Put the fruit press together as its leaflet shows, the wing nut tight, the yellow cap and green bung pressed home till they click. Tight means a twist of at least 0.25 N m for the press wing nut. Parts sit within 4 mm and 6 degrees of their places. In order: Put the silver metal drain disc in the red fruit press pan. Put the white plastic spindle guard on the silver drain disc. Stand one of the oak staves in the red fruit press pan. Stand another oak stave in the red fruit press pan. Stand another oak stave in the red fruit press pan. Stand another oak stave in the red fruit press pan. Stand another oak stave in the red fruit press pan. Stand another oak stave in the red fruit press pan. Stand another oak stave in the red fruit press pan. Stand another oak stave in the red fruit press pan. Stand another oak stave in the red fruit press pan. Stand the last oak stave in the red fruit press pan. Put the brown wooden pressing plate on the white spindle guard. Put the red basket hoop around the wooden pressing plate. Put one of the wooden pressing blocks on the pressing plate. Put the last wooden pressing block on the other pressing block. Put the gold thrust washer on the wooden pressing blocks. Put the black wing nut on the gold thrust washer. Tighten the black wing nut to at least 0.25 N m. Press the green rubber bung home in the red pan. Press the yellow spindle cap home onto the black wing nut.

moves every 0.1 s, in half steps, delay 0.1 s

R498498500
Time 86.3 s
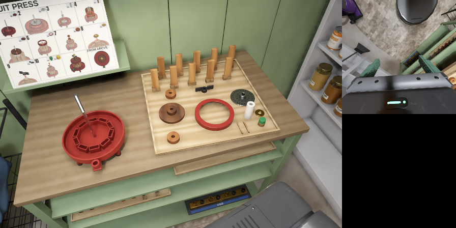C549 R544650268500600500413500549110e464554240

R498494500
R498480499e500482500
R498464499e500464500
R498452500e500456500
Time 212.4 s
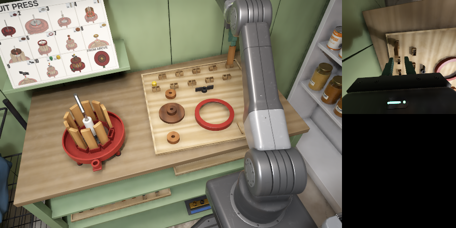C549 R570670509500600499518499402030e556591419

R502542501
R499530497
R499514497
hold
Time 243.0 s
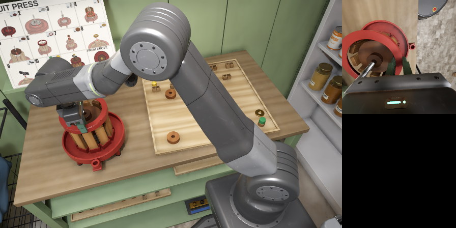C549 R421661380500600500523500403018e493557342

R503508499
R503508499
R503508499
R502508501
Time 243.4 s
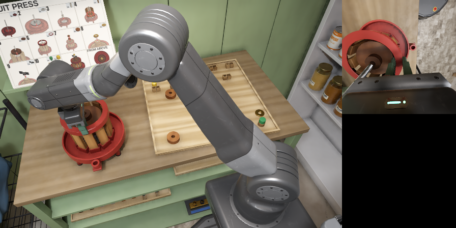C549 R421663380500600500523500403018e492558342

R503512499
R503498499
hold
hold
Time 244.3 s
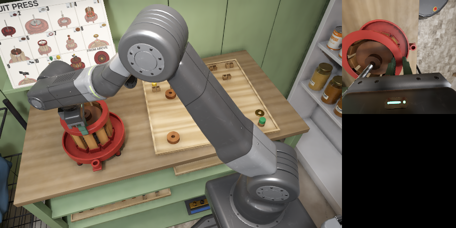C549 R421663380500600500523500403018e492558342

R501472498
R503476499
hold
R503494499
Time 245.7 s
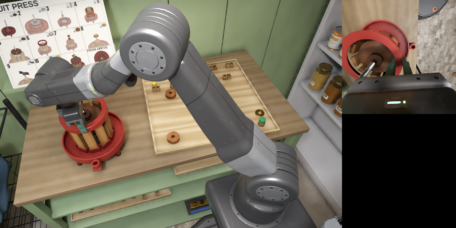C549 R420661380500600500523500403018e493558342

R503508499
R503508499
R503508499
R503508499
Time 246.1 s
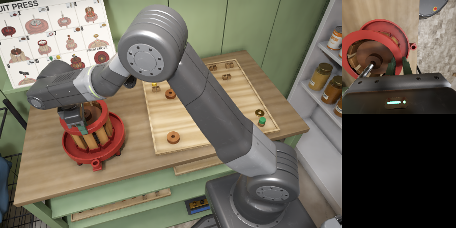C549 R420663380500600500523500403018e492559343

R503506499
hold
hold
R503500499500500500515
R503500499500500500512
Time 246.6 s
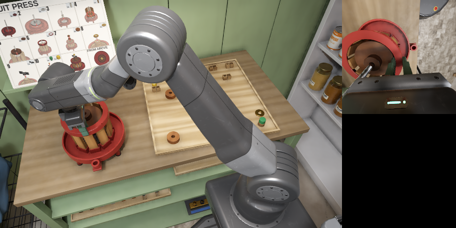C549 R420665380500600500523500403018e491559343

hold
hold
hold
hold
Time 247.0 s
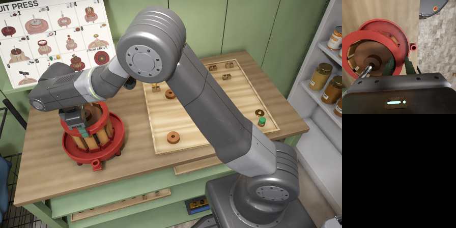C549 R420665380500600500523500403030e491559343

R503492499
R503472499499498502500
R509454501501496503500
R533454508499494506500
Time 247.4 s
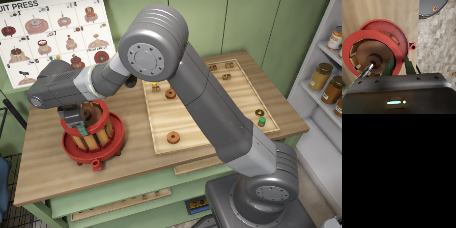C549 R420661380499600500524500403030e492558343

R558466516496488511504
R588488524494480518500
R609508527491472523520
R617522527488466525500
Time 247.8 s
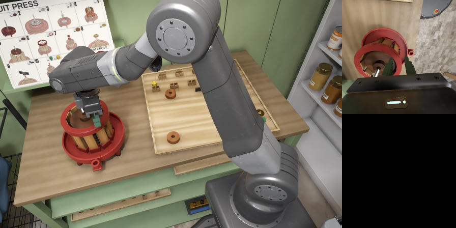C549 R435657384489599496536500407030e505550343

R617530527485464529527
R615536526483462529500
R615540526479460527505
R612546522479460525500
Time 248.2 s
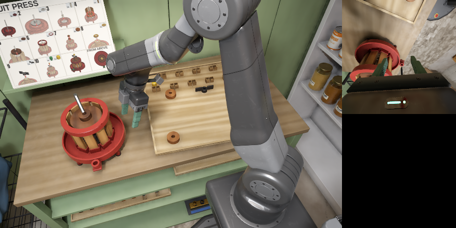C549 R461664390471593478560500420070e520544350

R611552521478462522500
R604564520479464520500
R596574519480468518500
R575586514483476513500
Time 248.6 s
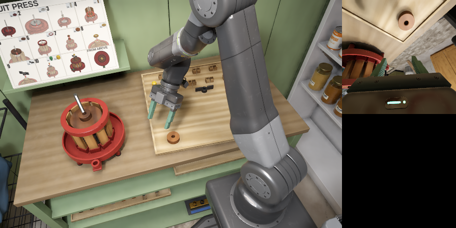C549 R484677394465582455580500439070e524550368

R553588508487482506500
R528570503
R510546499500498500500
R504522498
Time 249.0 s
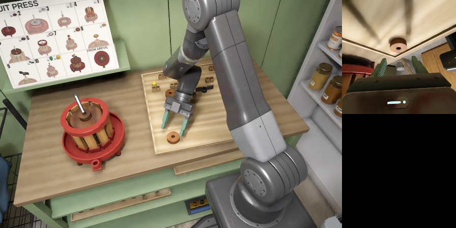C549 R494694396467576445586500448070e521563388

hold
hold
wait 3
R499498497
hold
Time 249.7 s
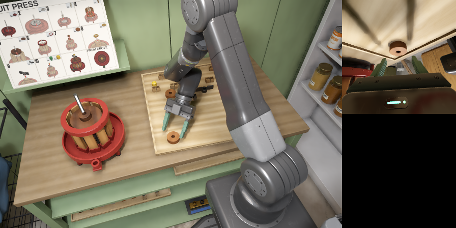C549 R494696396467577445585500448070e520565390

R499500497
hold
hold
R503502499
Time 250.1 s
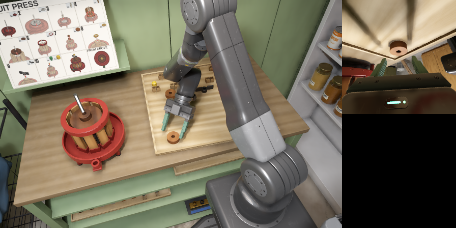C549 R493696396467577445585500448070e520565390

R503516499
R500530500
R500536500
R501532498
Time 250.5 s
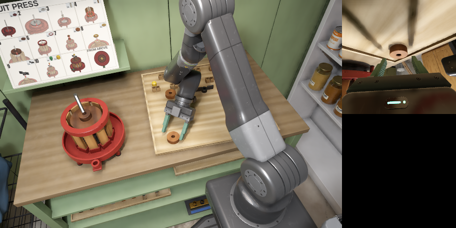C549 R493699396467577445585500448070e519568392

R504518498
hold
R501500498
hold
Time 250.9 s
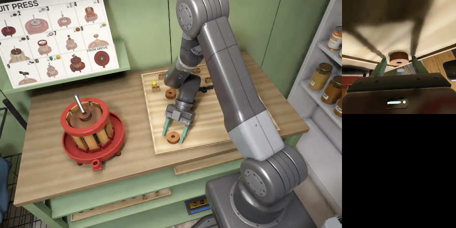C549 R494704396467577445585500448070e518571395

R501498498500500500460
R501498498500500500460
R501498498500500500460
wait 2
R503498499500500500460
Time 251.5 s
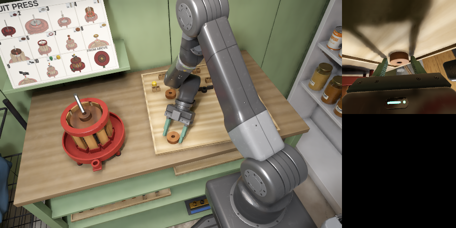C549 R493704396467577445585500448053e517571395

R501496498500500500490
R497476498500500500490
R489450498500502500490
R466424499500504500500
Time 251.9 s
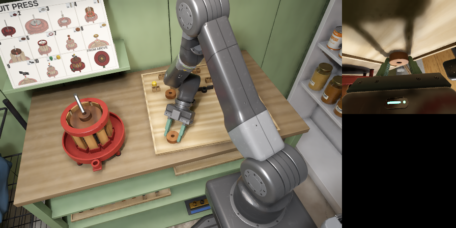C549 R493702396467577445585500448049e518570393

R443406499500506500500
R427400499499506502500
R418402498499508502500
R413404498499510502500
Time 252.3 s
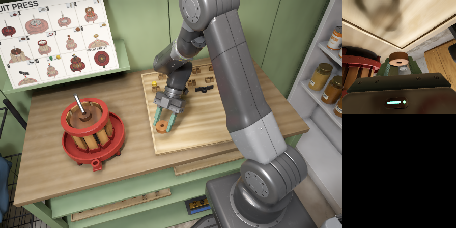C549 R482683396465577447583500445049e519558380

R410406498499512502500
R409408500500512500500
R408410499500510500500
R406412498499510502500
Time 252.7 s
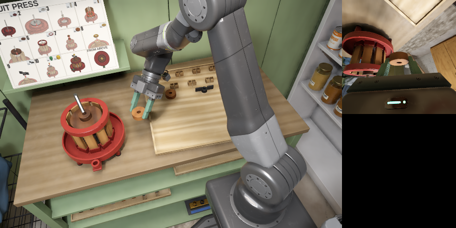C549 R462662397461577450578499438049e519551368

R406412498501512503500
R406414498501512503500
R404416497499510502500
R403422499499508502500
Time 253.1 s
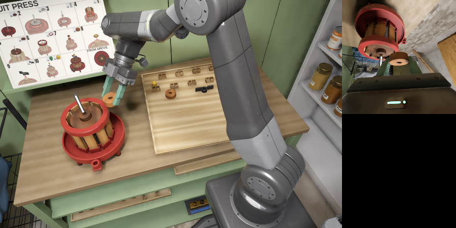C549 R440643396457577453573500432049e517549361

R405432500499506502500
R419456499499504502500
R441482498
R469508498502502501500
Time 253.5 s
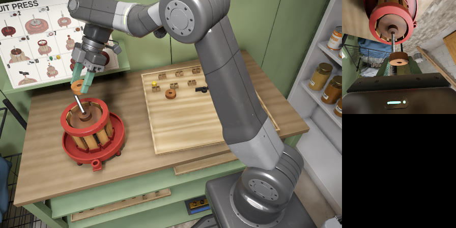C549 R420629397455577455570499429049e509553360

R489522498
R499518497
hold
hold
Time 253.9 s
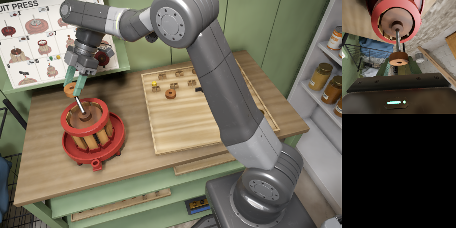C549 R415633397454577456569500428049e506555361

hold
hold
hold
R505496499
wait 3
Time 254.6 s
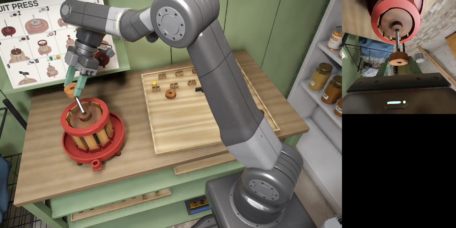C549 R415632397454577456569500428049e506555361

hold
R501502498
R501504498
R501506498
R502508497
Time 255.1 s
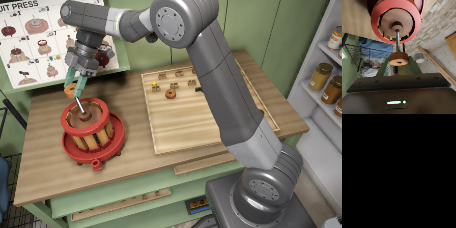C549 R415633397454577456569500428049e506555361

R504510498
R503510499
R503508499
R504508498
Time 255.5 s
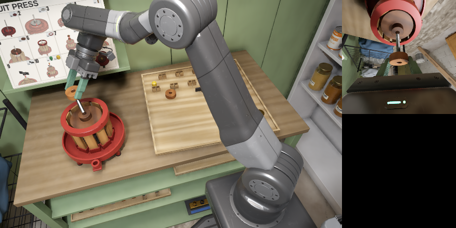C549 R415636396454577456569500428049e505556362

R504504498
hold
hold
R503518499
R503540499
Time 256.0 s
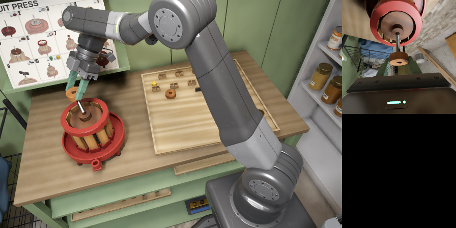C549 R415637396454577456569500428049e505556362

R503558499
R503566499
R504564498
R502554497
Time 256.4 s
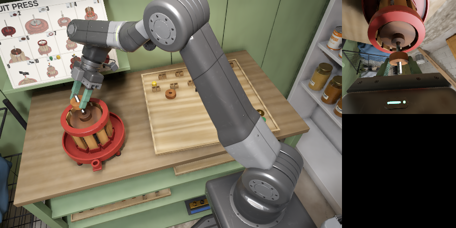C549 R415649396454577456569500428049e501559365

R504538498
R503522499
R503508499
hold
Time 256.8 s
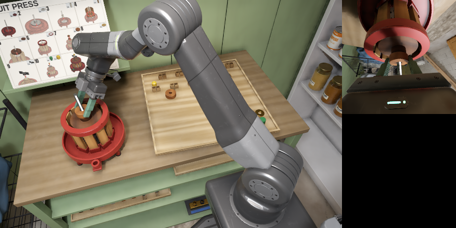C549 R415658396454577456569500428049e499562367

hold
R503500499500500500517
hold
hold
hold
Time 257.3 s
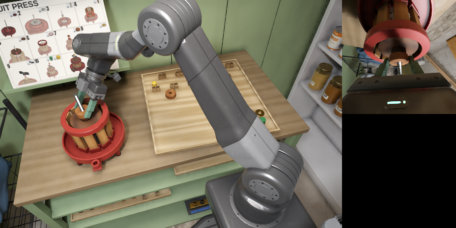C549 R415659396454577455569500428065e498563367

hold
hold
R508488502
R518470513
R528464523
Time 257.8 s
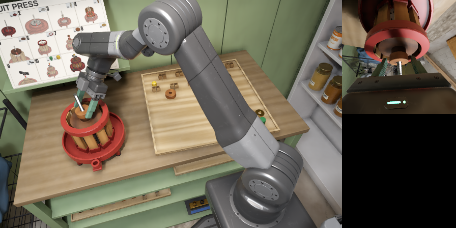C549 R416657397454577456569500428066e499562367

R536472530501500498500
R550490541506500494500
R572510559511500490500
R590524572513500487500
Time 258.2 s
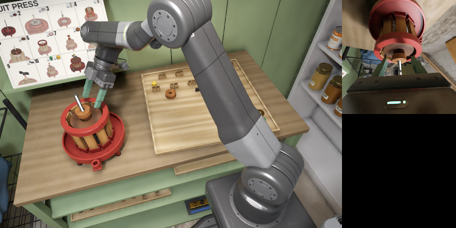C549 R425654406456580458569500428066e504560368

R598534578516500484500
R599542579521500480505
R601546580522500478500
R601548580523500476503
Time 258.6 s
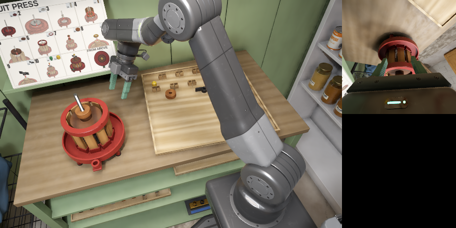C549 R446662423467589469569500428066e509560374

R600548582524500475500
R599550579523500476500
R599552579523500476500
R598556578522500478500
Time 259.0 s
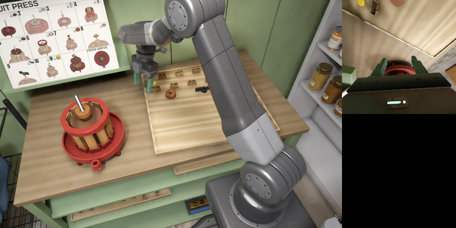C549 R468673441484597484569500428069e512562380

R594560576521500480500
R588564571517500482500
R577572559513500487500
R555570541510500492500
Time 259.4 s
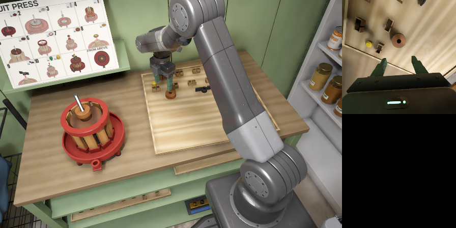C549 R488686457497600497569500428069e514568390

R527556521
R509534505
R503514499
hold
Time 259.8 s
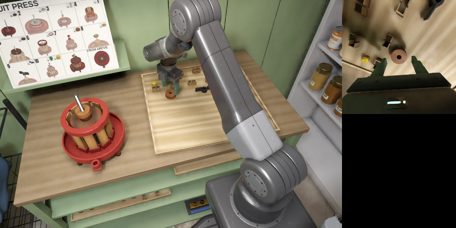C549 R493697461500600500569500428069e514575396

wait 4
R500498500
hold
R501500498
hold
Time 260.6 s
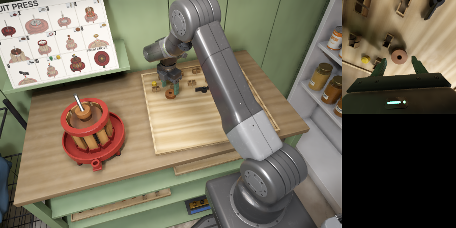C549 R493697462500600500569500428069e513575396

hold
R501512498
R501528498
R501534498
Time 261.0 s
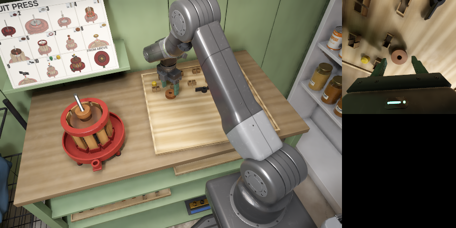C549 R493698462500600500569500428069e513576397

R501528498
R502516497
hold
hold
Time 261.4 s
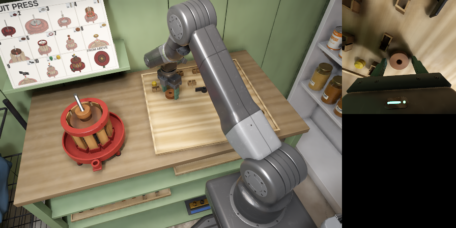C549 R493705461500600500569500428069e512580399

hold
R502498501500500500460
R503498499500500500460
R501498498500500500460
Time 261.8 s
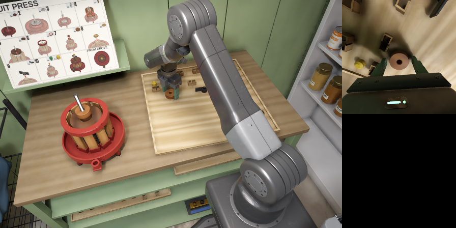C549 R493705462500600500569500428069e512580399

hold
R501498498500500500460
R503498499500500500490
R501486498500500500490
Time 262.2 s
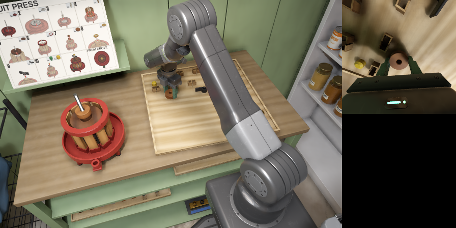C549 R493705461500600500569500428050e512580399

R499466497500500500490
R491440488
R476418477
R460406462
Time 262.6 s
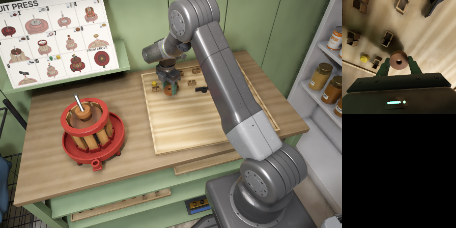C549 R491695460500600500569500428050e513575396

R447408452
R439414446
R434420443
R432426439
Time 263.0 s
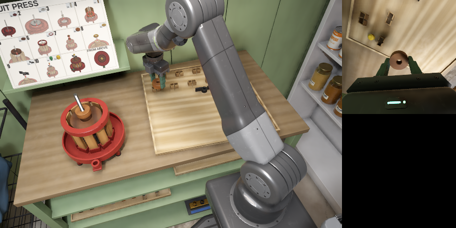C549 R479676450500600500569500428050e512564383

R428430437
R426432436
R425434435
R423438434
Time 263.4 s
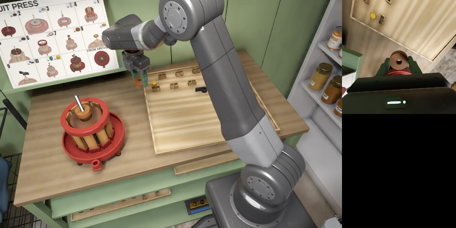C549 R462661436500600500569500428050e509558371

R423438434
R424440432
R424440432
R422442431
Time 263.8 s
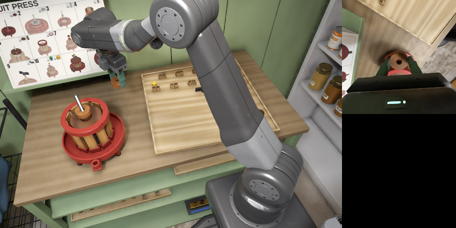C549 R444647421501600500569500428050e506555361

R422444431
R424446432
R424450432
R433460440
